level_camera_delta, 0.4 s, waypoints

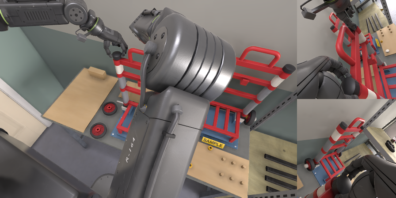R 87 432 428, 0 100 0, 100 0 -4, 33, tips 12 16 105, 20 62 106, 5 62 106, -8 35 47, -18 35 43. L -130 433 515, 0 100 0, -99 0 -13, 33, tips 13 -16 105, 20 -61 105, 5 -62 106, -8 -34 48, -18 -35 43. Base. Camera 890, 0 83 56, 100 0 0

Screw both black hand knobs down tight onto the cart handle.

R499501500500417501511t501495500i500506500m500506500r500499507l500499503 L500500501499416500512t500505500i500494500m500494500r500500504l500501504 B500500500
